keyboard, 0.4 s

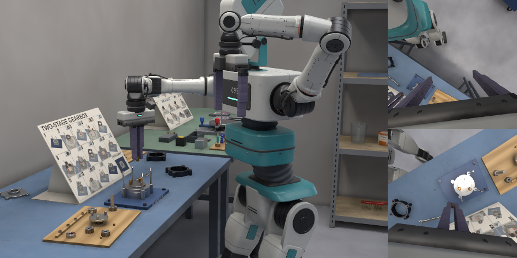R -204 463 1805, 0 100 1, -81 1 -59, 11. L 107 249 1532, 0 100 0, 44 0 -90, 128. Base. Camera 1450, 0 20 98, 100 0 0

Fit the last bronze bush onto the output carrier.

R> d18 f14 s78 x11
